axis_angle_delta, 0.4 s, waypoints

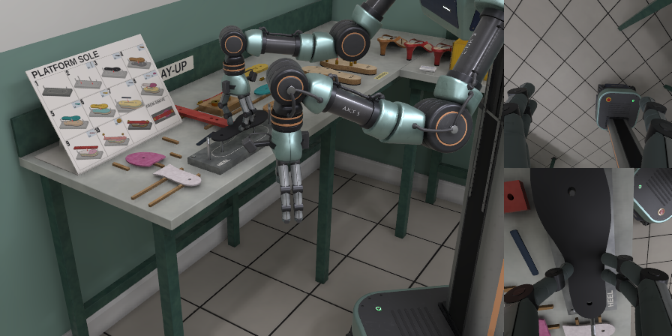R 575 -223 887, -3 1 -100, -69 72 3, 35, tips 0 -27 145, 12 25 147, -12 24 147. L 528 334 971, 0 0 -100, 0 -100 0, 126, tips 0 75 145, 12 -74 147, -12 -74 147. Base. Camera 700 1359 1584, -9 -88 -47, -99 11 -2

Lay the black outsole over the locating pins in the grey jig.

right position: 0.0 0.0 -0.5; rotation: 0.40 -0.70 0.60 0.9; gripper: 2.0; thumb: 0.0 1.8 -0.6; index: 0.0 -1.5 -0.4; middle: 0.0 -1.3 -0.4
left position: 0.0 0.0 0.0
base: 0.0 0.0 0.0
